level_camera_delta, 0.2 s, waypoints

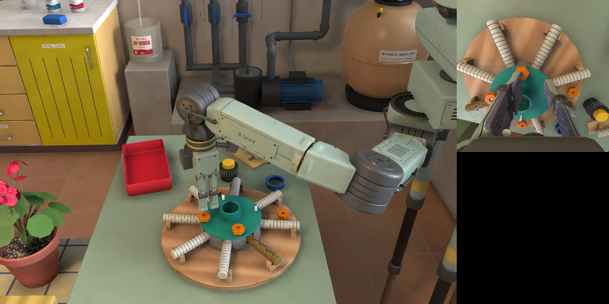R -70 655 781, 0 100 0, -34 0 94, 37. Base. Camera 775, -1 56 83, 100 2 0

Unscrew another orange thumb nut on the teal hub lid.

R498500484500546501500 B500500500
